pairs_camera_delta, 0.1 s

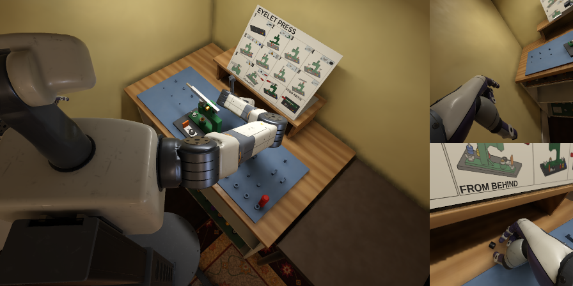R 154 -193 1225, 0 2 100, 100 9 0, 12, tips 15 27 124, 15 66 126, 7 43 74, -9 40 66, -21 39 59. L -590 -116 902, 6 21 98, -30 94 -18, 71, tips 15 12 123, 15 -105 123, 6 -44 74, -10 -41 66, -22 -40 59. Base. Camera 961, 5 -52 -86

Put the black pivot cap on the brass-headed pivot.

R: position x=-1 y=-1 z=-2 rotation rx=-1.3 ry=+3.5 rz=+6.6 grip=+1 thumb thumb_x=+0 thumb_y=+0 thumb_z=+0 index index_x=+0 index_y=+0 index_z=+0 middle middle_x=+0 middle_y=+0 middle_z=+0 ring ring_x=+0 ring_y=+0 ring_z=+0 little little_x=+0 little_y=+0 little_z=+0 | L: position x=+0 y=+0 z=+0 grip=+1 index index_x=+0 index_y=+0 index_z=+0 middle middle_x=+0 middle_y=+0 middle_z=+0 ring ring_x=+0 ring_y=+0 ring_z=+0 little little_x=+0 little_y=+0 little_z=+0 | base forward=+0 left=+0 turn_left=+0.0
